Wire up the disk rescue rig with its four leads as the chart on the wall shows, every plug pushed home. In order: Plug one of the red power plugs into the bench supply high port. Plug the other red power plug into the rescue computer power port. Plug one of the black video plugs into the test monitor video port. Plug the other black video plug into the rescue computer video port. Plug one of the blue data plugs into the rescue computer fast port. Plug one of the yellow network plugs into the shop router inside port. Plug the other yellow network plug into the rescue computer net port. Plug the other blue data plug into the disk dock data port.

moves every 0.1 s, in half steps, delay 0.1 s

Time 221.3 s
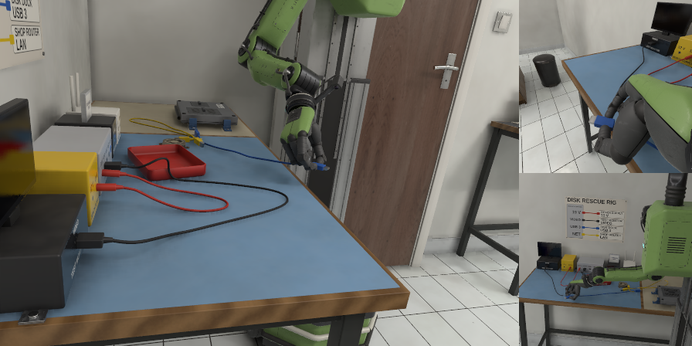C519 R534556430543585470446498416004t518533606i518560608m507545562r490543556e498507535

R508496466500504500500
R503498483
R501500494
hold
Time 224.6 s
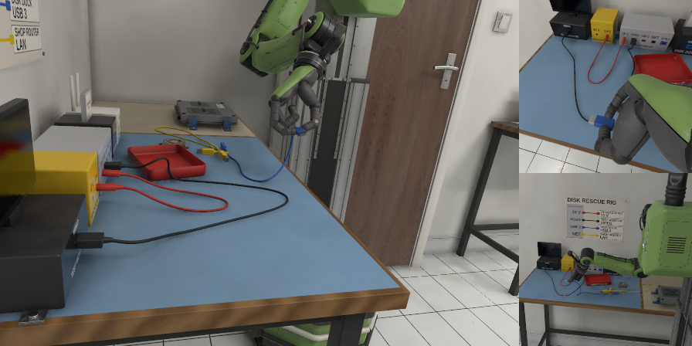C519 R519538431529586458404527488004t518533606i518559608m507545562r490543556e497506520

R468498546507524503500
R484500521505512503500
Rt501514493i503486491
Rt501509496i502490495r500500499
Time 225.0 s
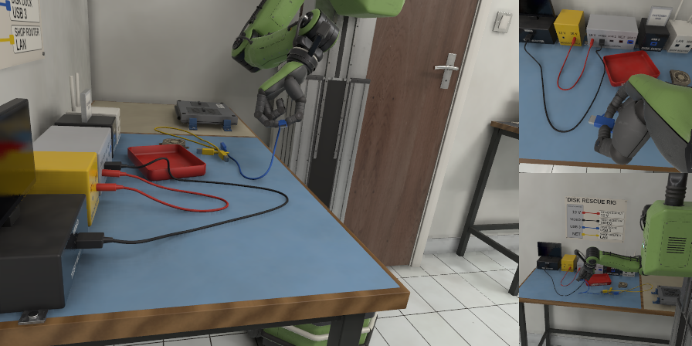C519 R514538438523587457403525499004t518533606i518559608m507545562r490543556e494504522

Rt500506497i501493496
B503500498
B512500491
B527499479
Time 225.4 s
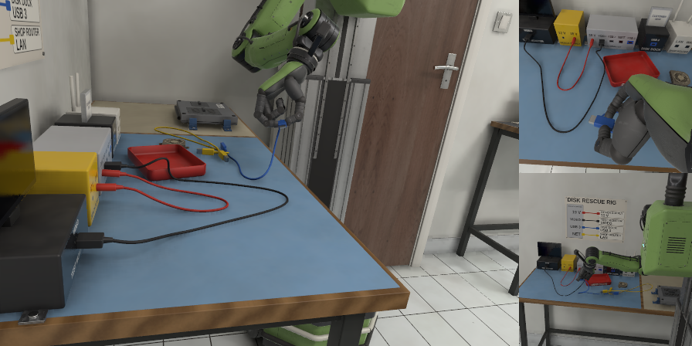C519 R514537437523588457403525500004t518533606i518559608m507545562r490543555e494505522

B542499466
R501504494 B553498458
B557497455
B555497456
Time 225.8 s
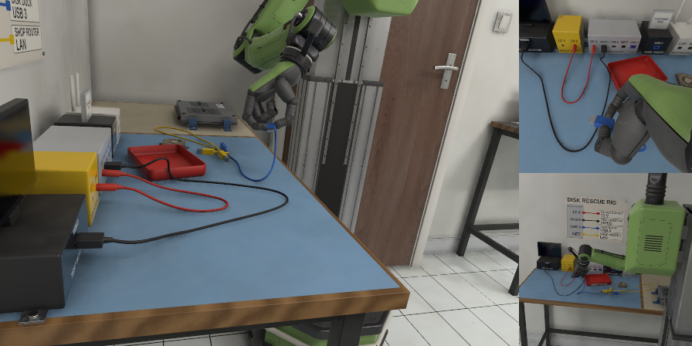C519 R507538425518588456404525509004t518533606i518559608m507545562r490543555e495504513

B549498463
B537499473
B522499484
R501498504
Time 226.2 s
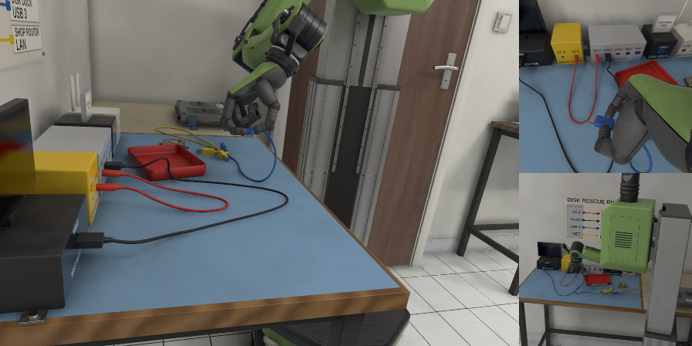C519 R498538414514588454405525519004t518533606i518559608m507545562r490543555e496504502

hold
hold
hold
hold
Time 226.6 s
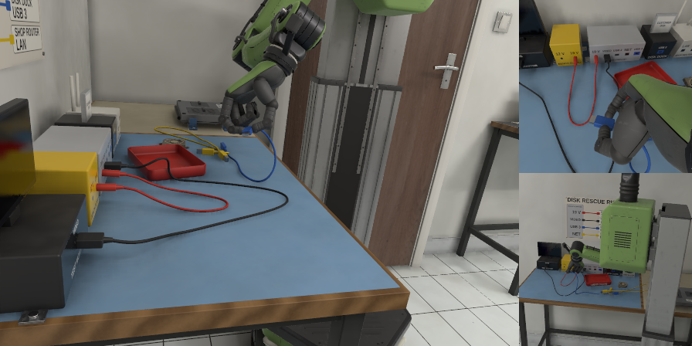C519 R498537415514588454405525519004t518533606i518559608m507545562r490543555e496505501

hold
hold
hold
hold
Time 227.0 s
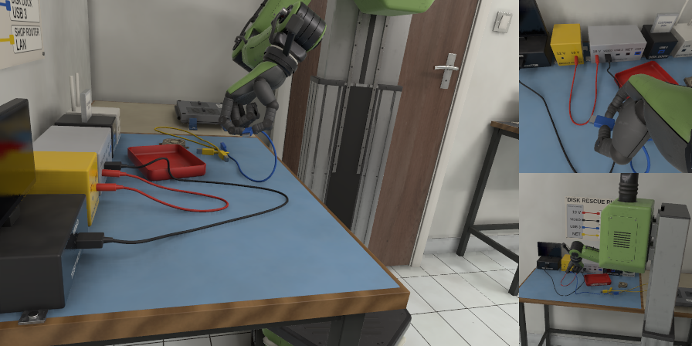C519 R498538414514588454405525519004t518533606i518559608m507545562r490543555e496505501

hold
R477504503503510503500
R452506509505522507500
R428508514506532510500
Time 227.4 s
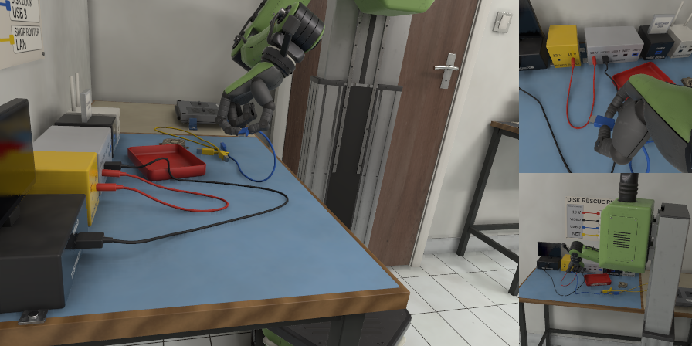C519 R493538415509589455406523527004t518533606i518559608m507545562r490543555e494503500

R414510517508538514500
R408508518508542514500
R409506520506544515500
R409504521504542516500i502492496
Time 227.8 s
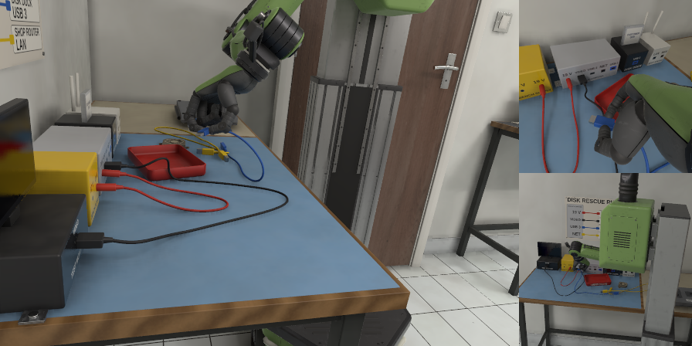C519 R476540418490591459415513551004t518533606i518559608m507545562r490543555e490500498

R410504523504542516500t500507497
R410504523502542516500t500506498
R413506524502544516500
R424522531501544513500
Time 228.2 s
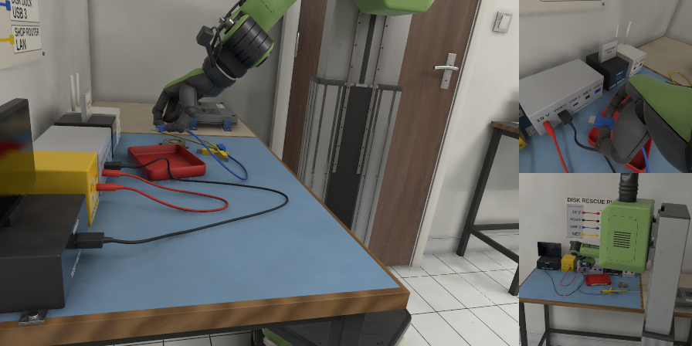C519 R454542424466589470437502577004t518533606i519559608m507545562r490543555e485496492

R433538538502544510500t500508497i501491495
R441554545503542507500t500509496i501490494
R446560548503540507500t501511495i502488493
R461554544502532506500t501513494i502487492
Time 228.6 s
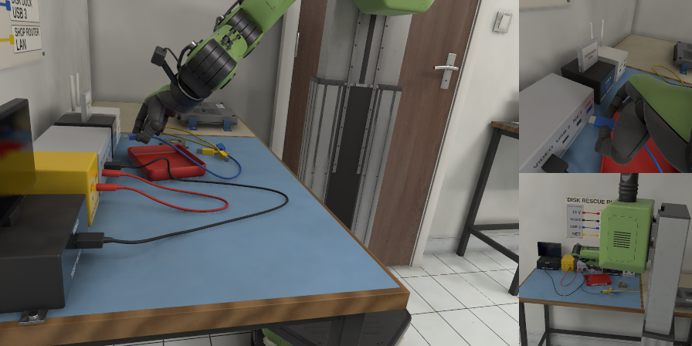C519 R442551432454587482460498592004t517533606i518559608m507545562r490543555e486495488

R479540532501522504500t502514493i503486491
R492522518t502515492i503485490
R500506506500504500500t501511495i502489494
Rt500506497i502493496
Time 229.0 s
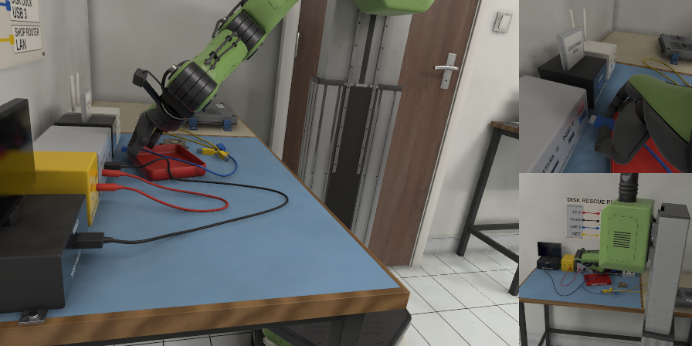C519 R438558438450586490473496596004t518533606i518559608m507545562r490543555e487496485

hold
hold
Ri501493496
R496500500
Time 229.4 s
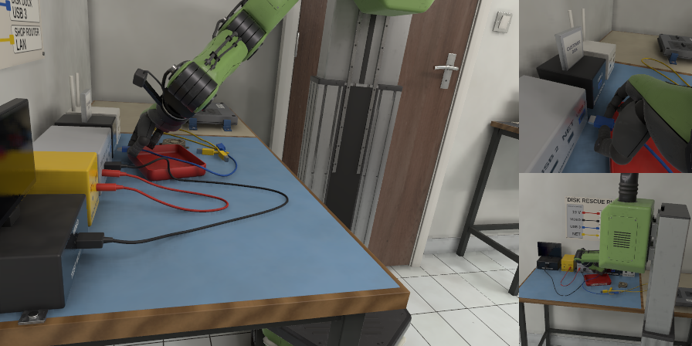C519 R438558438450586490474496596004t518533606i519559608m507545562r490543555e488496485

R488500498502502499500
R483500496
R485500495
R490500497
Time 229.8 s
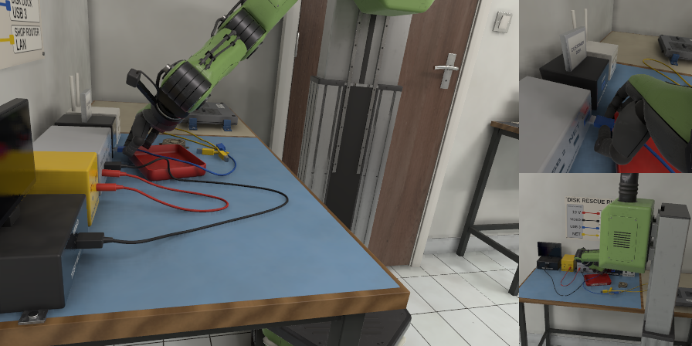C519 R435558438451587491475496597004t518533606i518559608m507545562r490543555e487495482

R493500499500500500500
R493500499
R492500497t500507497i501492496
Rt501508496i502490494
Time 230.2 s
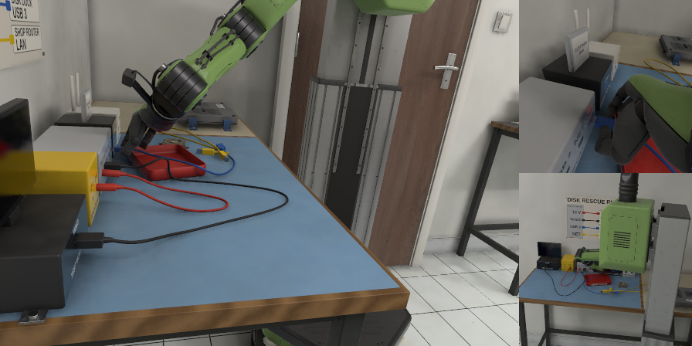C519 R434558438451587491475496597004t517533606i518559608m507545562r490543555e487495482

Rt501510496i502489494
Rt502511495i503487493
Rt502513494i503486492
Rt503514493i503485490
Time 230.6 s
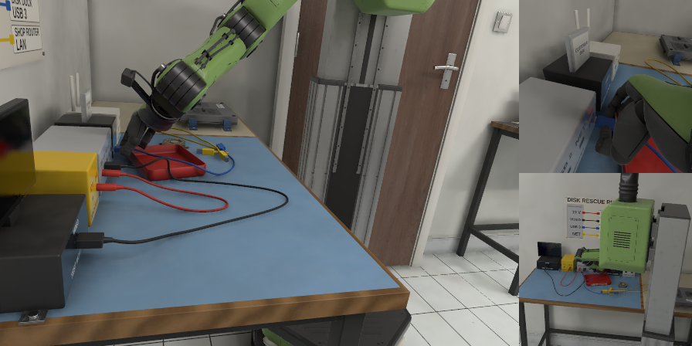C519 R434558438451587491475496597004t517533606i521559608m507545562r490543555e487495482

hold
hold
hold
hold
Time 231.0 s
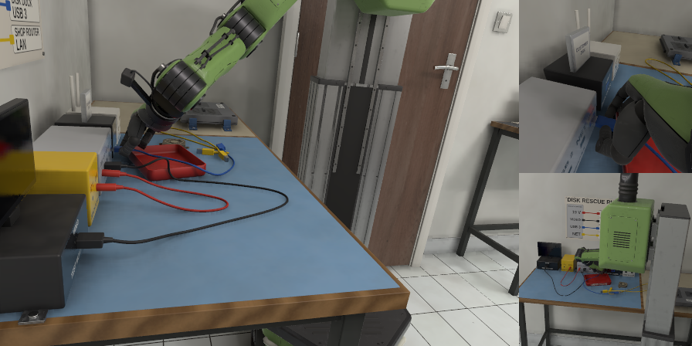C519 R434558437451587491475496597004t517533606i518559608m507545562r490543555e487495482

R495500498500500500500t504521487i505479485m500500501r500500501
Rt505525484i506476482
R492498497t505526484i506475481
R490498497
R488498496
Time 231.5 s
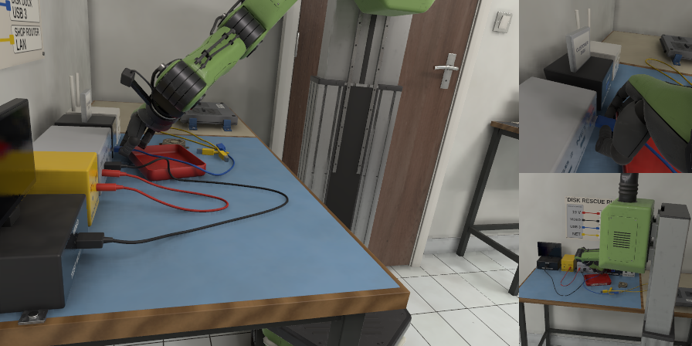C519 R434558437451587491475496597004t517533606i518560608m507545563r490543556e487495481

R488500498
R488502496
R487502494
hold
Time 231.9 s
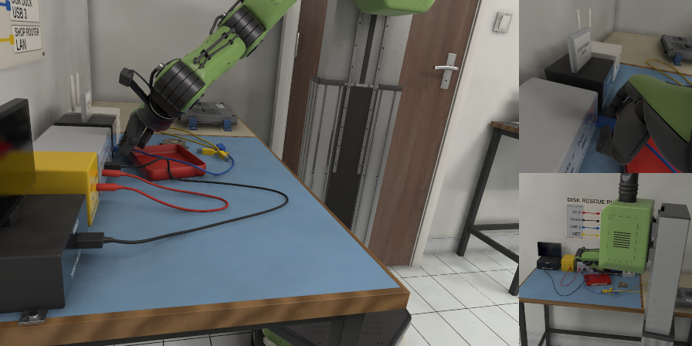C519 R433558437451587491475496597003t516534606i518560608m507545563r490543556e487495481

R491498493
hold
hold
R490498491497500499500
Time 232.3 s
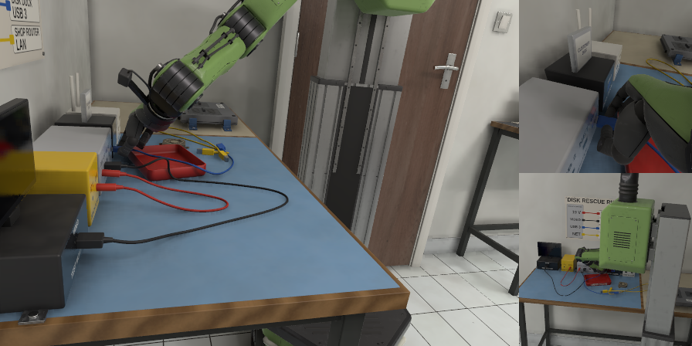C519 R433559437451587491475496597003t515535606i518560609m507545563r490543556e487495481

R488498487
R487496488
R484496492
R482496492
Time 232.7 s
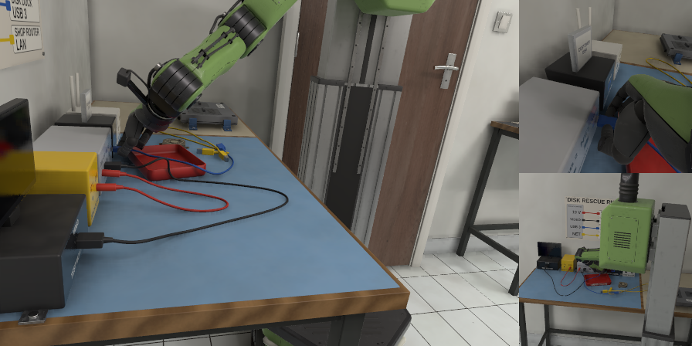C519 R433559437452587491476497597002t515535605i518561609m507545563r490543556e487494480

R482498492
R481498490
R483500490
R483498490
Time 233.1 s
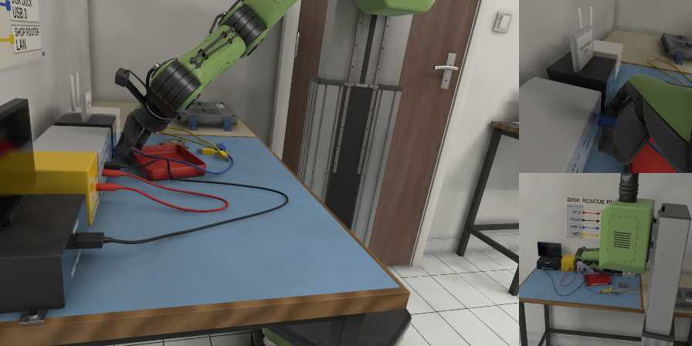C519 R432559437452587490475497597002t514536605i518561609m507545563r490543556e487494479

R485496489
hold
hold
R484494487
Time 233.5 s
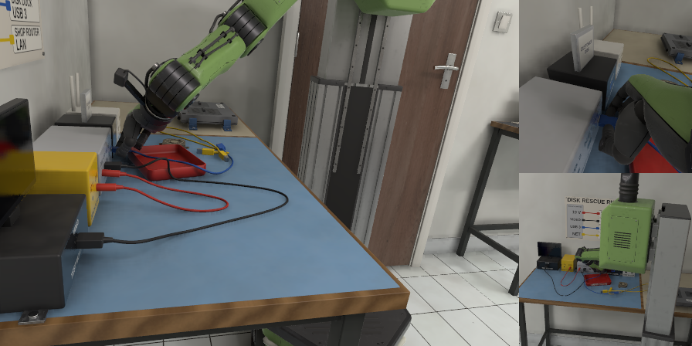C519 R432559437452587490476497597002t514536605i518561609m507545563r490543556e487494479

R486494486
R487494488
R488494492
hold
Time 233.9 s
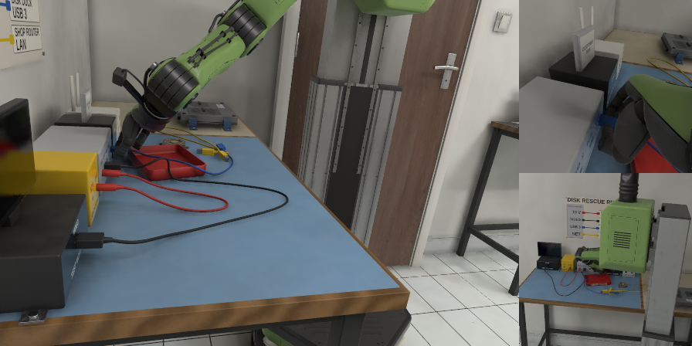C519 R431559436452587490476497597002t515536605i518561608m507545563r490543556e487494479

R487496494
R488498492
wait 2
R488496492
hold
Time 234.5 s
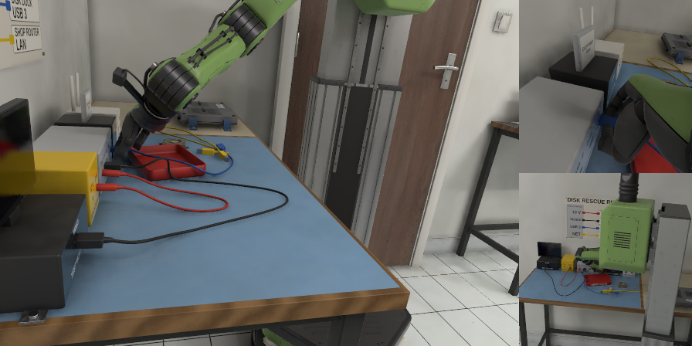C519 R431559436452587490476497597002t515536605i518561608m507545563r490543556e487494478

hold
R494498496t503513493i503485492
R500500500t500501500i500499500
R501500502t500499500i500501500
Rt500497500i500502500
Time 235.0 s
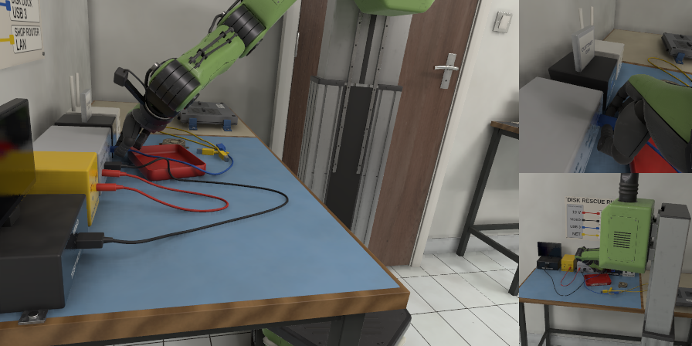C519 R432559436451587490475497597003t515535606i518561609m507545563r490543556e487494479

R498500501502500499500t500496501i500503500
Rt500493500i499506499m500499503r500499502
R500500500t501493500m500498506r500499505
Rt501496500m500498507r500499505
